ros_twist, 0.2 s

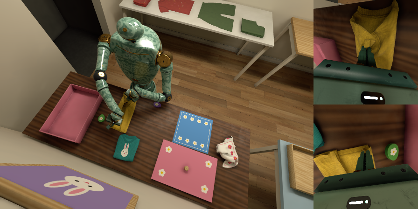R 611 -19 41, 22 -35 -91, 6 -93 37, 3. L 358 18 68, -1 -47 -88, 22 86 -46, 3. Base. Camera 809 386 1124, -41 -10 -90, -32 95 5

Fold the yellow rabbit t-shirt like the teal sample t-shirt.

right_twist: {linear: {x: 0.000, y: 0.009, z: -0.005}, angular: {x: -0.07, y: -0.03, z: 0.00}}
right_gripper: {position: 0.000}
left_twist: {linear: {x: -0.001, y: 0.030, z: -0.015}, angular: {x: -0.06, y: -0.05, z: -0.11}}
left_gripper: {position: 0.002}
cmd_vel: {linear: {x: 0.000, y: 0.000}, angular: {z: 0.00}}
